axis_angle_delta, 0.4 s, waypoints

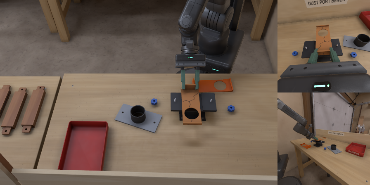R 496 27 99, 74 32 -59, 39 -92 -1, 39. Base. Camera 1215 213 972, -55 -31 -78, -43 90 -6

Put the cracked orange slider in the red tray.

position: 11.8 -10.8 2.1; rotation: -0.27 -0.58 -0.77 0.6; gripper: 2.9
base: 0.0 0.0 0.0
